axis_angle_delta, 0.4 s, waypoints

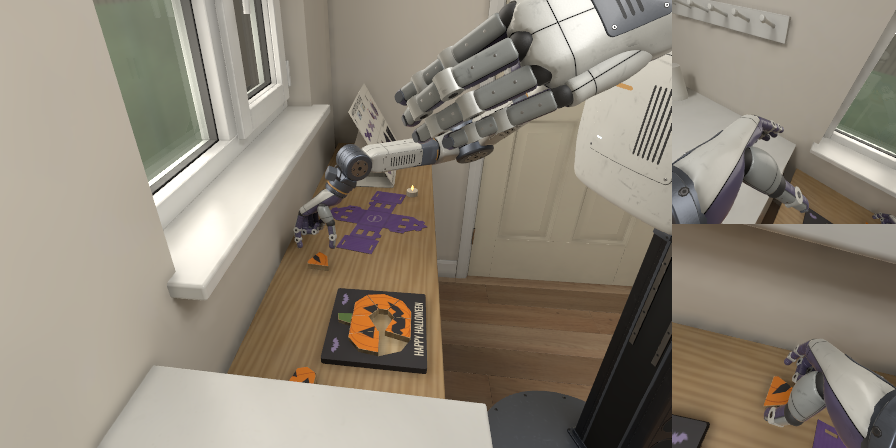R 574 -364 789, 6 41 -91, 88 -45 -15, 49, tips 15 3 124, 15 90 125, 6 44 74, -10 40 66, -21 39 60. L 473 170 1268, 38 -66 -65, -89 -44 -8, 96, tips 15 12 123, 21 -106 124, 4 -106 125, -13 -107 122, -28 -104 102. Base. Camera 627 504 1355, -11 -85 -51, -99 15 -5

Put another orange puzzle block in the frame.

right position: -0.1 -0.1 -2.4; rotation: -0.04 -0.35 0.94 26.0; gripper: 4.9; thumb: 0.0 0.0 0.0; index: 0.0 0.0 0.0; middle: 0.0 0.0 -0.1; ring: -0.1 0.0 0.0; little: 0.0 0.1 0.0
left position: 0.0 0.0 0.0
base: 0.0 0.0 0.0
